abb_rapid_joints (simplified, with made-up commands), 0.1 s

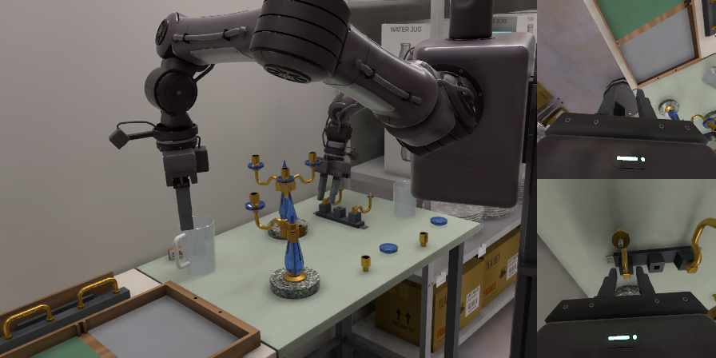R joints 92 65 -123 69 -51 28 31, 505 -455 57, 11 30 -95, -94 35 0, 34. L joints 151 59 -144 108 -84 27 -16, 435 357 312, 0 -1 -100, 61 -79 0, 35. Torso joints 711. Base. Camera -75 1038 638, 44 -85 -30, -89 -44 -6
T_ROB_R: MoveAbsJ [91.7,64.7,-123.0,69.3,-50.7,27.8,30.9], v10, fine, tool0;
T_ROB_R: g_MoveTo 33.9;
T_ROB_L: MoveAbsJ [150.7,58.9,-143.6,107.7,-84.0,26.8,-15.8], v10, fine, tool0;
T_ROB_L: g_MoveTo 35.4;
Set_torso [710.5];
Set_base [0.0,0.0,0.0];

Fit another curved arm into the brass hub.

T_ROB_R: MoveAbsJ [91.6,64.6,-123.1,69.1,-50.7,27.8,30.9], v10, fine, tool0;
T_ROB_R: g_MoveTo 7.9;
